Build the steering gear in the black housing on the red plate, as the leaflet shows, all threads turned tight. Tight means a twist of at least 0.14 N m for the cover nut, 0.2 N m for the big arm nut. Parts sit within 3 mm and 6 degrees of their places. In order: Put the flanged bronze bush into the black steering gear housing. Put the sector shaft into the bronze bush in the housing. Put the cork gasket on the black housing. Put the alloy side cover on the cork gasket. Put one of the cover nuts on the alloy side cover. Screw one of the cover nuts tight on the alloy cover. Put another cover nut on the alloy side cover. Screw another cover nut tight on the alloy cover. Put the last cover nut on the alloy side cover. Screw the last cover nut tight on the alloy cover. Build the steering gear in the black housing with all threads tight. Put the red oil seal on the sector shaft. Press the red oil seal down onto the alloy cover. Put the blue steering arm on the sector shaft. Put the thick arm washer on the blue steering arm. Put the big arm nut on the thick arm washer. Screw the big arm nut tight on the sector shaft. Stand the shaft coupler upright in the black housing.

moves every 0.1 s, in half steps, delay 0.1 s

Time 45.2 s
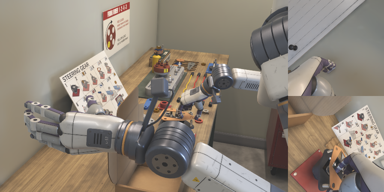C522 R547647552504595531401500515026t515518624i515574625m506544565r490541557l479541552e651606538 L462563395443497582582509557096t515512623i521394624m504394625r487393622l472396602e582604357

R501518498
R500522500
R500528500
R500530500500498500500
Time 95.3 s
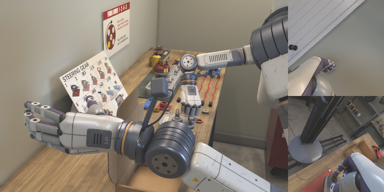C522 R550651554493600503494503400004t514533624i515561625m507544570r490540562l479539556e629583570 L462563395443497582582509557096t515512623i521394624m504394625r487393622l472396602e582604357

R500500500490614503500m500500497r500500497l500501498
R500500500492610504500e588470497
R500500500492604504500m500500497r500501497l500501498
R500500497492598504500e566490481
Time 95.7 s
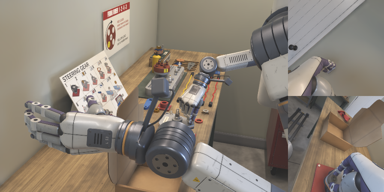C522 R550651554494600503426497433004t514534624i515562625m507544566r490540559l479541554e646578569 L462563395443497582582509557096t515512623i521394624m504394625r487393622l472396602e582604357

R498498496492594504500m500500497r500501498l500501498e565534448
R496498495492594504500e561576413
R496500495492598504500e548600386
R497500498495604504500t505523492m499501499r500501499l500501499
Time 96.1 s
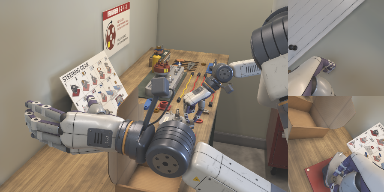C522 R550651553493600501401493493005t513533624i516561625m507544564r490541557l478541552e658590555 L462563395443497582582509557096t515512623i521394624m504394625r487393622l472396602e582604357

R497498498495602504500
R497498500496592502500
R497500500496568502500t507523491i504478491r499501499
R497500500497536500500
